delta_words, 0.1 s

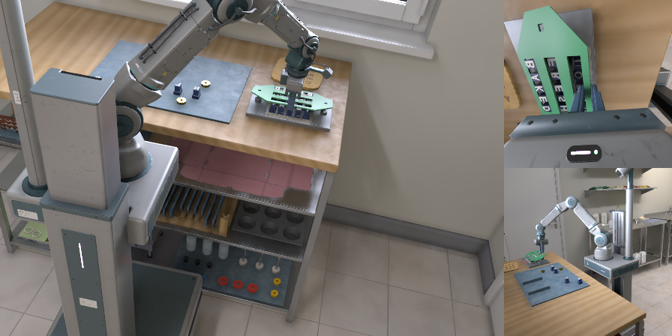R 225 902 1366, 1 100 9, -17 9 -98, 12. Base. Camera 971, 7 65 76, 99 -11 0

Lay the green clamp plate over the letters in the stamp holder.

R down 5 away 1 tipaway 0 close 12
